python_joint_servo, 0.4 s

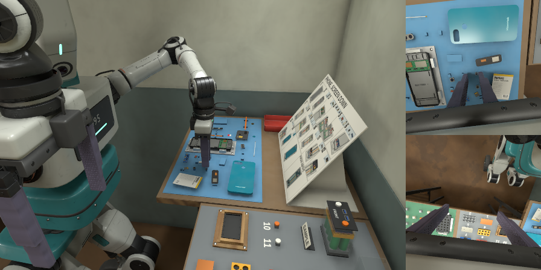R joints 10 134 22 108 -37 101 -152, 292 -330 285, 0 0 -100, 0 100 0, 128. L joints 116 43 -112 114 -74 79 67, 407 176 39, 0 0 -100, 2 -100 0, 28. Torso joints 247. Base. Camera 522 -582 568, -14 86 -49, 99 14 -3
right.servo_j([0.174, 2.343, 0.382, 1.881, -0.646, 1.765, -2.646])
right.gripper.move(0.128)
left.servo_j([2.023, 0.747, -1.951, 1.990, -1.298, 1.387, 1.177])
left.gripper.move(0.028)
torso.move(0.247)
base.move(0.000, 0.000, 0.000)

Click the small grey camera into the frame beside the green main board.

right.servo_j([0.174, 2.342, 0.381, 1.881, -0.646, 1.765, -2.646])
left.servo_j([2.008, 0.723, -1.938, 1.990, -1.302, 1.385, 1.107])
